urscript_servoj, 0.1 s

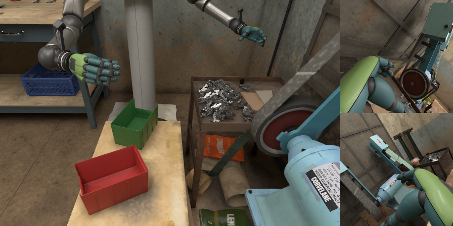R joints 26 15 -6 66 103 -56 -17, 640 -121 479, -1 98 -22, 97 7 25, 96, tips 15 -12 123, 21 106 124, 4 106 125, -13 107 122, -28 104 102. L joints -47 19 42 94 -25 37 139, 264 545 416, 84 -51 -19, -53 -84 -11, 92, tips 15 12 123, 19 -106 124, 4 -85 123, -13 -91 122, -28 -98 105. Camera 1266 -77 746, -79 16 -59, 19 98 1
servoj([0.4487, 0.2536, -0.0992, 1.1560, 1.7959, -0.9750, -0.2957]) # right
rq_move(0) # right
set_thumb([0.015, -0.012, 0.123]) # right
set_index([0.021, 0.106, 0.124]) # right
set_middle([0.004, 0.106, 0.125]) # right
set_ring([-0.013, 0.107, 0.122]) # right
set_little([-0.028, 0.104, 0.102]) # right
servoj([-0.8232, 0.3340, 0.7259, 1.6394, -0.4341, 0.6450, 2.4345]) # left
rq_move(10) # left
set_thumb([0.015, 0.012, 0.123]) # left
set_index([0.019, -0.106, 0.124]) # left
set_middle([0.004, -0.085, 0.123]) # left
set_ring([-0.013, -0.091, 0.122]) # left
set_little([-0.028, -0.098, 0.105]) # left

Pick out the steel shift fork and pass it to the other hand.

rq_move(67) # left
set_index([0.016, -0.106, 0.124]) # left
set_middle([0.006, -0.043, 0.079]) # left
set_ring([-0.010, -0.039, 0.070]) # left
set_little([-0.021, -0.036, 0.073]) # left
